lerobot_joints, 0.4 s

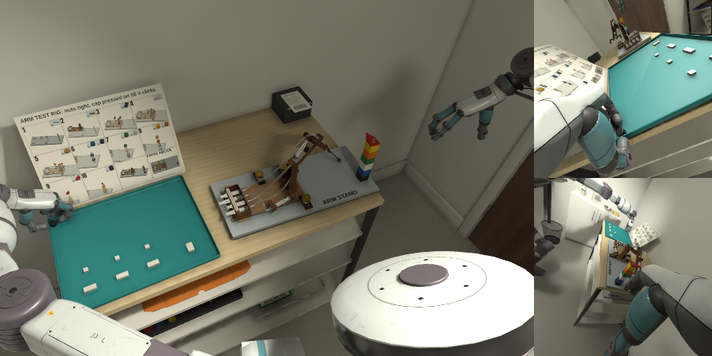R joints -23 127 52 65 149 -82 -83, 805 -449 222, 0 1 -100, 9 100 1, 119, tips 21 -14 152, 30 130 154, 6 130 155. L joints 121 66 -96 36 138 -87 -98, 716 769 5, 2 -5 -100, -45 89 -5, 16, tips 24 -33 133, 25 -84 135, 9 -54 93. Torso joints 293. Base. Camera -36 240 1015, 66 -9 -75, -10 -99 4
{"right_j1.pos": -22.6, "right_j2.pos": 127.1, "right_j3.pos": 52.4, "right_j4.pos": 64.9, "right_j5.pos": 148.6, "right_j6.pos": -82.1, "right_j7.pos": -82.8, "right_grip.pos": 100, "right_thumb_x.pos": 21.3, "right_thumb_y.pos": -13.6, "right_thumb_z.pos": 151.9, "right_index_x.pos": 29.9, "right_index_y.pos": 129.6, "right_index_z.pos": 153.6, "right_middle_x.pos": 5.8, "right_middle_y.pos": 130.3, "right_middle_z.pos": 154.5, "left_j1.pos": 120.7, "left_j2.pos": 66.3, "left_j3.pos": -96.2, "left_j4.pos": 35.7, "left_j5.pos": 137.6, "left_j6.pos": -86.7, "left_j7.pos": -98.2, "left_grip.pos": 13, "left_thumb_x.pos": 24.2, "left_thumb_y.pos": -33.0, "left_thumb_z.pos": 133.4, "left_index_x.pos": 25.4, "left_index_y.pos": -83.9, "left_index_z.pos": 135.3, "left_middle_x.pos": 8.7, "left_middle_y.pos": -54.3, "left_middle_z.pos": 93.0, "t1.pos": 292.6, "forward.pos": 0.0, "left.pos": 0.0, "turn_left.pos": 0.0}

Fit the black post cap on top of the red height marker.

{"right_j1.pos": -22.6, "right_j2.pos": 127.1, "right_j3.pos": 52.4, "right_j4.pos": 64.9, "right_j5.pos": 148.6, "right_j6.pos": -82.1, "right_j7.pos": -82.8, "right_grip.pos": 100, "right_thumb_x.pos": 21.2, "right_thumb_y.pos": -13.5, "right_thumb_z.pos": 151.9, "right_index_x.pos": 30.0, "right_index_y.pos": 129.5, "right_index_z.pos": 153.6, "right_middle_x.pos": 5.7, "right_middle_y.pos": 130.2, "right_middle_z.pos": 154.5, "left_j1.pos": 120.6, "left_j2.pos": 66.4, "left_j3.pos": -96.1, "left_j4.pos": 35.6, "left_j5.pos": 137.6, "left_j6.pos": -86.6, "left_j7.pos": -98.3, "left_grip.pos": 8, "left_thumb_x.pos": 24.2, "left_thumb_y.pos": -37.5, "left_thumb_z.pos": 133.4, "left_index_x.pos": 26.4, "left_index_y.pos": -79.4, "left_index_z.pos": 135.4, "left_middle_x.pos": 8.7, "left_middle_y.pos": -54.4, "left_middle_z.pos": 93.1, "t1.pos": 292.5, "forward.pos": 0.0, "left.pos": 0.0, "turn_left.pos": 0.0}
